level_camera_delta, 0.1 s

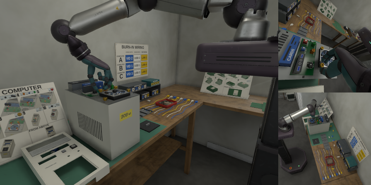R -161 141 609, 0 100 -1, 89 0 46, 21, tips 15 28 124, 23 65 126, 6 65 125, -10 40 62, -21 39 57. Base. Camera 422, 0 26 97, 100 0 0

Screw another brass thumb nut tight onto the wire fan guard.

R498500500501422500501t500500500i500500500m500500500r500499503l500500501 B500500500
